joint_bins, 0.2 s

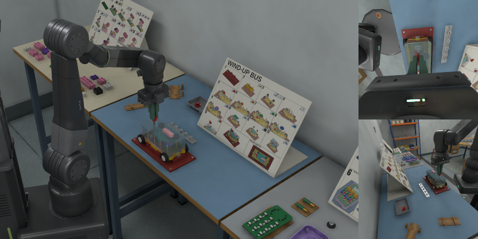R joints -40 16 98 0 66 103, 393 193 930, -1 0 -100, 90 44 0, 5. Torso joints 337. Base. Camera 130 -1336 1980, 19 80 -57, 97 -23 0

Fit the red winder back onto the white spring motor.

127 128 130 126 124 132 1 128 128 128 128
